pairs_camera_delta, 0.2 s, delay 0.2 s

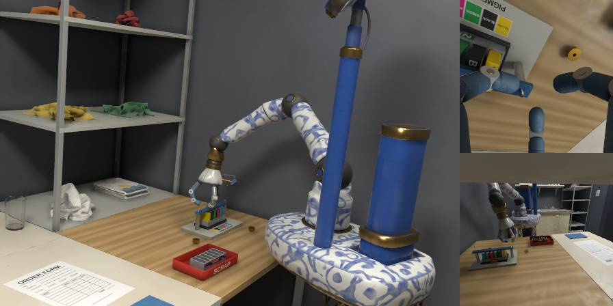R -95 206 1889, -21 98 2, -53 -10 -84, 40, tips 0 -28 133, 24 14 133, -24 14 132. Base. Camera 687, 10 -98 -19

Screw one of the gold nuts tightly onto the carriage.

position x=-14 y=+19 z=-61 rotation rx=+14.4 ry=-43.7 rz=-8.4 grip=+1 thumb thumb_x=+0 thumb_y=+0 thumb_z=+0 index index_x=+0 index_y=+0 index_z=+0 middle middle_x=+0 middle_y=+0 middle_z=+0 | base forward=+0 left=+0 turn_left=+0.0
